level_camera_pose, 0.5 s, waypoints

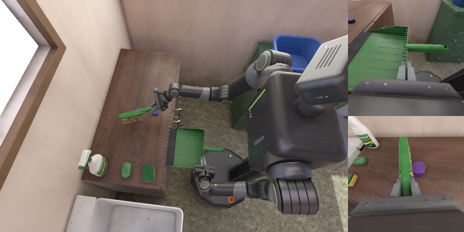R -125 1067 542, -70 67 -27, -24 14 96, 22. L 191 1153 261, 6 53 85, 99 5 -11, 3. Camera 2028, 2 90 43, 100 -2 0
R469767385430567473476514596022 L548788315506553585599505489003

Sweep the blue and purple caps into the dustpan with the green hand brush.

R471767416437566459456514589012 L548788315507553585599505489000
